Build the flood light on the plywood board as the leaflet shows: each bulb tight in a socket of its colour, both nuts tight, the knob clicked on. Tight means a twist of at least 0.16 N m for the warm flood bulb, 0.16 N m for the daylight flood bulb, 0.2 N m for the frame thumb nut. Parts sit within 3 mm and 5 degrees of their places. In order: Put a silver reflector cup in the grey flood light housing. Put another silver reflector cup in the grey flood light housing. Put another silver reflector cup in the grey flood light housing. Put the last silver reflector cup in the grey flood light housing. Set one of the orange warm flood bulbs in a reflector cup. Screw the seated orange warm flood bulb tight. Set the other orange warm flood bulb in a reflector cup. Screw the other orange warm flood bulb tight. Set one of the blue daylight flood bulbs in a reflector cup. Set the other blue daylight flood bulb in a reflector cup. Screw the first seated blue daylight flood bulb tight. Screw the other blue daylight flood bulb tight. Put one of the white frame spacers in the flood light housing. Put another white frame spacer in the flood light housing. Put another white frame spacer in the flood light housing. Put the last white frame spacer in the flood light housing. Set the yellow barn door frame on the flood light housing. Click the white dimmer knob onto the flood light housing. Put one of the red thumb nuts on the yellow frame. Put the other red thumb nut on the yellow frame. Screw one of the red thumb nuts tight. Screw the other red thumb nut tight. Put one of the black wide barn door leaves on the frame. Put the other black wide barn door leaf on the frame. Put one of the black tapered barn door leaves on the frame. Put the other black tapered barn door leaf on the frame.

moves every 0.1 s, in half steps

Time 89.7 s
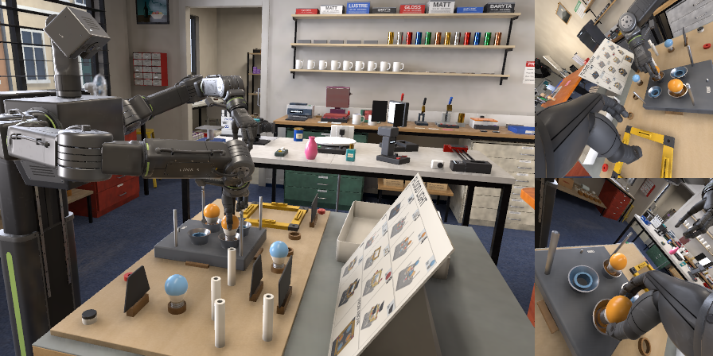C515 R480590485500600500493500600046t513510605i520568605m505568605r492534556l482533550e416539436 L483556554500600499447501585049t513491604i520430605m505430606r492466555l482468550e433518639

R499500499500502500500t500505500i500495500m500495500
R499500499499504499500e500492500 Le501500499
R497500500499512499500t499500500i500495500m500495500
R497498500499550499500t500502500i501500500m500499500
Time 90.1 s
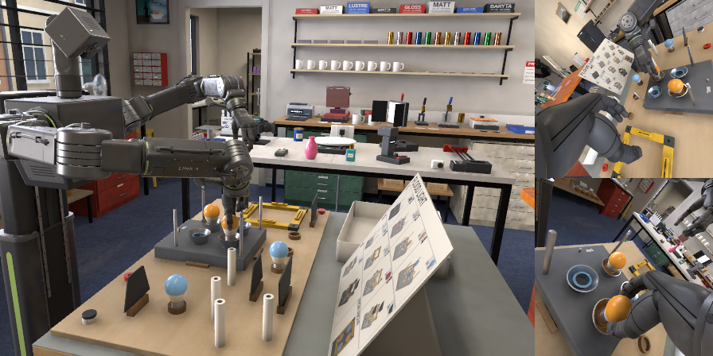C515 R480590485500600500497500600041t512511605i520564605m506564605r492534556l482533550e415538435 L483556555500600499447501585049t513491604i520430605m505430606r492466555l482468550e433518639

R497500497500592500500t500508499i500498500m500497499r500500499l500500499e450466451
R497500497500624500500t502514498i499496500m500496499r500500497l500500498
R496498499501634499500t502515497i499494499m500494498
R496498502503628497500i499491499m499492498l501500498
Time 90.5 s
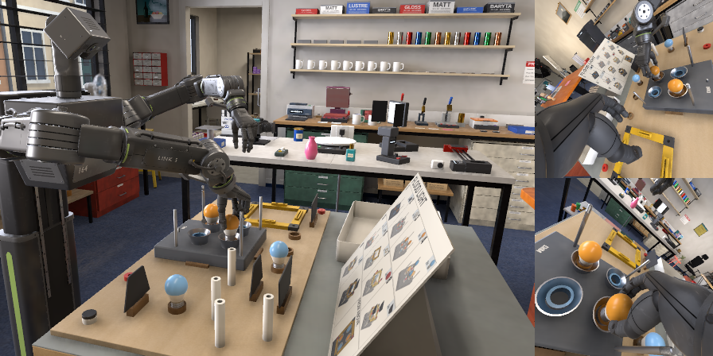C515 R480591485499600498560502580038t512514604i520565605m506565605r492534553l482533548e408530428 L483556554500600499447500585049t513491604i520430605m505430606r492466555l482468550e433518639

R496498502503618497500t502513498m499491498r500500498l501500498e488402516
R493498502504614498500r500500498e499440518
R494498500501622499500t503513498m500492498r500500498l500500498
R497496500500634497500
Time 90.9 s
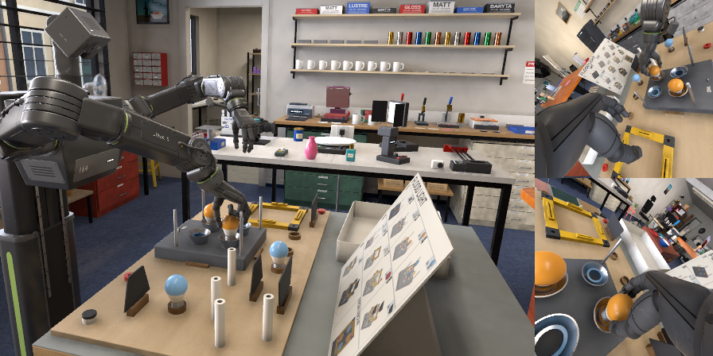C515 R480591485497600500597503525038t511515604i520565606m505565605r492534551l483533546e406518430 L483557555500600499447500585049t513491604i520430605m505430606r492466555l482468550e433518639

R497496500498642496500r500500498l500500498 L496498499501500499500
R499496501500646494500e562492574
R497498503498646496500e570474604
R499498501497646497500r500501498l500501499e568450635 L497498500
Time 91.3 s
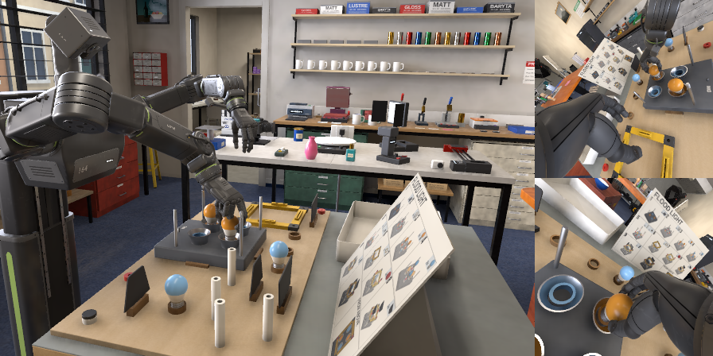C515 R480591485499600502584502445038t513514604i520565606m505564605r492534549l482533544e414516441 L483556554500600500447500585049t513491604i520430605m505430606r492466555l482468550e433518639

R497496500496644499500e562452645
R497496500494632500500e549462641
R497496500496590499500
R499496501497548500500r499501499l500501499
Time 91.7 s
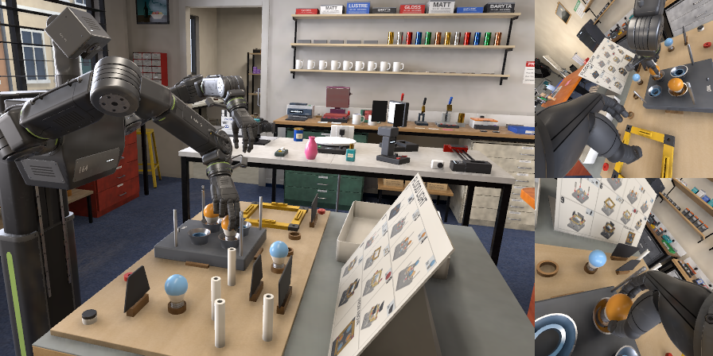C515 R480591485500600501535501406038t513514604i520564606m505564605r492535548l482534544e422509462 L483556555500600500447500585049t513491604i520430605m505430606r492466555l482468550e433518639

R497496500
hold
Rt503511499i498493499m500494499r500501499
R497496500499500499500t502509499i498494499m500495499
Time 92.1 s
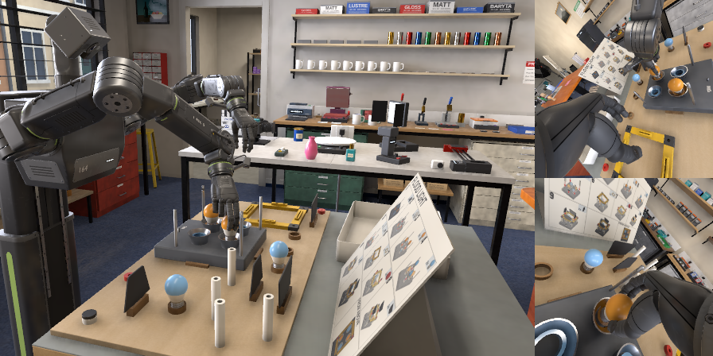C515 R480591485499600500528500404038t513514604i520564606m505564605r491536547l482535543e423509464 L483556555500600500447500585049t513491604i520430605m505430606r492466555l482468550e433518639

hold
Rt501506499i500496499m500496499
R497496500500498500500t500502500i500499500m500499500
R497496500500486500500t500499500i501500500m500501500
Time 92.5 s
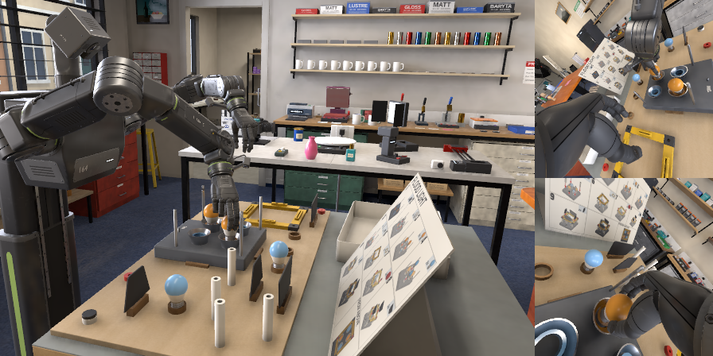C515 R480591485500600500529500404040t513513604i520565606m505565606r492536547l482535543e423509464 L483556555500600500447500585049t513491604i520430605m505430606r492466555l482468550e433518639

R499496499500450500500t500499500i500501500m500501500e484484477
R499498499500412500500t500498500i500502500m500502500
R496498499500386500500t500497500i500502500m500502500e460496411
R494500500501376501500i500502500e453532377
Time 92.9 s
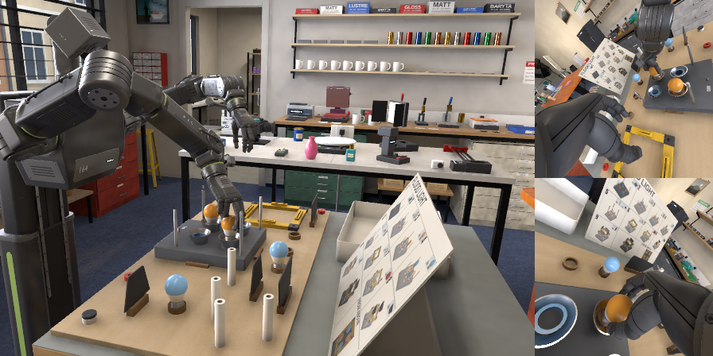C515 R480591485499600500570500429045t513511604i520567606m505567606r492536547l482535543e419507457 L483556555500600500447500585049t513491604i520430605m505430606r492466555l482468550e433518639

R496498499501374499500t500499500i500502500r500499501l500500501e449552367
R497500497501374499500i500501500r500498502
R497498497501374499500e443548400
R496498499501374499500r500499505l501498503
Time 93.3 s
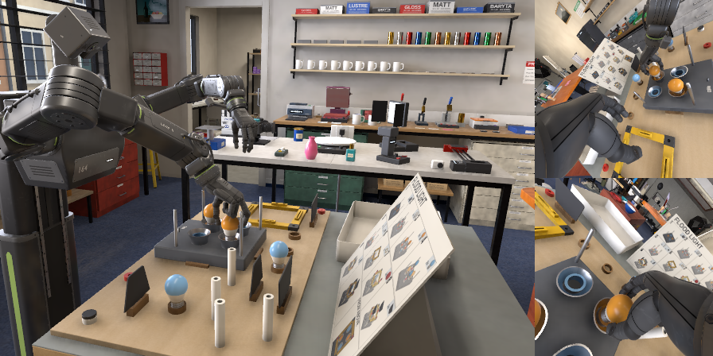C515 R480591485498600499600501493046t513510604i520569606m505568606r492534549l482535544e411514438 L483556554500600500447500585049t513491604i520430605m505430606r492466555l482468550e433517639

R497498497501378499500l500499503
R498496496503384497500l500499502
R500496497504390498500r500500502l500500501
R501496499504394498500m501500499r500500502l500500501
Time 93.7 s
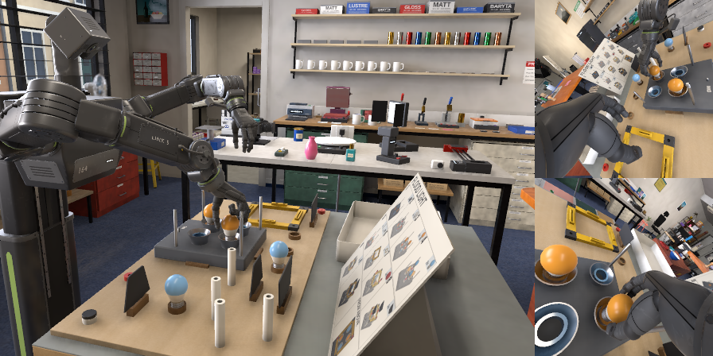C515 R479591485499600498583502556046t513510604i520569606m505568606r492534553l482534546e406519430 L483556555500600500447500585049t513491604i520430605m505430606r492466555l482468550e433518639

R501498499504390498500e508588483
R499498499504384498500r500500502l500500501
R499498499506378500500l500500501
R497498500504374501500l500500501
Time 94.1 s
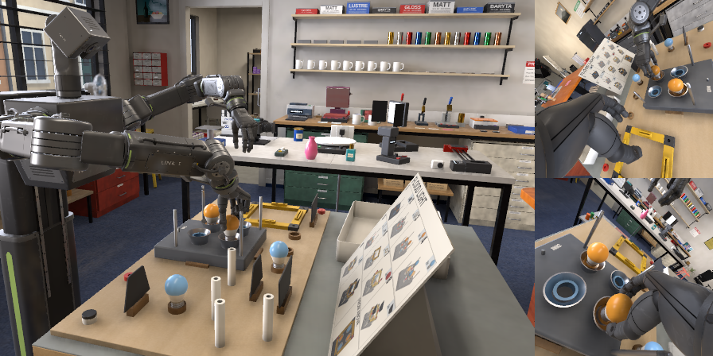C515 R480591484500600498531502595046t513510604i520569606m506568605r492534555l482534548e409533429 L483556554500600500447500585049t513491604i520430605m505430606r492466555l482468550e433518639

R497498503504394501500l500500501e556546557
R496498504503432500500i500499500l501499502
hold
hold
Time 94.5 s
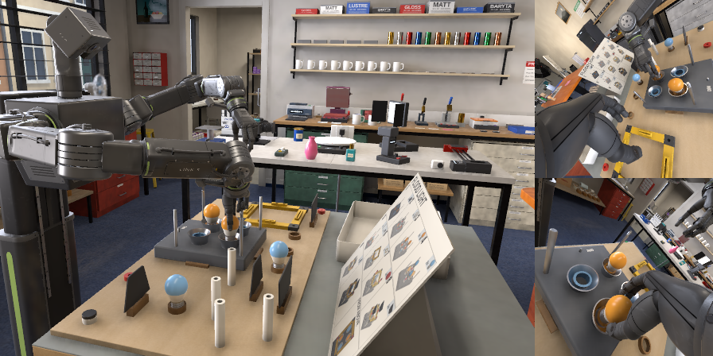C515 R480591485500600500493500600046t513510604i520568606m506568605r492534555l482533550e415539436 L483556555500600500447500585049t513491604i520430605m505430606r492466555l482468550e433518639

R496500499500498500500
hold
hold
hold
